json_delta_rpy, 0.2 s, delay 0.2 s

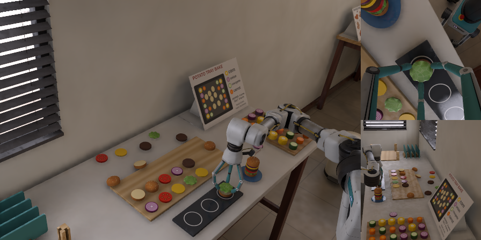R 482 -197 49, 0 0 -100, 0 100 0, 53, tips 0 -32 199, 29 17 200, -29 17 200. Base. Camera 442 1000 1113, 18 -82 -54, -96 -27 9

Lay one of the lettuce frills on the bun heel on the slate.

{"arm": {"position": {"x": -0.1, "y": -0.1, "z": -0.4}, "grip": 0.34, "thumb": {"thumb_x": 0.0, "thumb_y": -2.2, "thumb_z": 0.1}, "index": {"index_x": 1.8, "index_y": 1.3, "index_z": 0.1}, "middle": {"middle_x": -1.9, "middle_y": 1.3, "middle_z": 0.2}}}
